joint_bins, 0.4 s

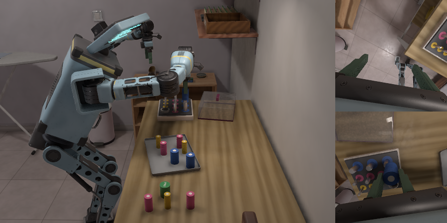R joints 125 18 -80 82 92 -102 77, 557 -70 171, 0 0 -100, -22 -97 0, 36. L joints 137 66 -79 113 -74 110 -130, 437 345 245, 1 0 -100, 0 -100 0, 110. Torso joints 341. Base. Camera 78 -1683 828, 20 88 -42, 97 -24 -3

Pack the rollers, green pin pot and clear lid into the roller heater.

127 118 128 117 126 129 127 1 128 128 128 128 128 128 128 255 128 128 128 128
